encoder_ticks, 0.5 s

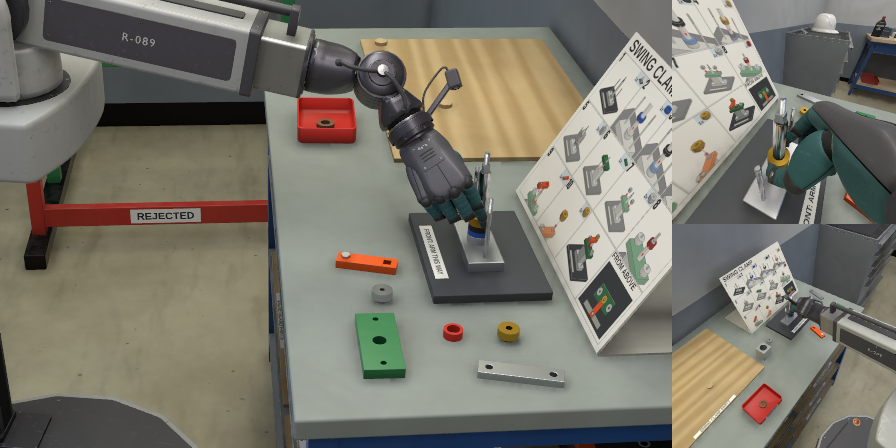R joints 1 80 45 -40 -46 106, 713 -84 935, 54 14 -83, 25 -97 0, 12, tips 16 22 122, 15 65 123, 7 33 76, -8 29 69, -17 31 61. Torso joints 686. Camera 589 -1377 1661, -5 86 -50, 100 7 3
2057,2956,45,1590,1523,3253,12,16,22,122,15,65,123,7,33,76,-8,29,69,-17,31,61,686

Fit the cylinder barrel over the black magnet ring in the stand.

2057,2996,41,1613,1493,3219,23,16,16,122,15,75,123,7,34,80,-8,30,72,-17,31,62,686
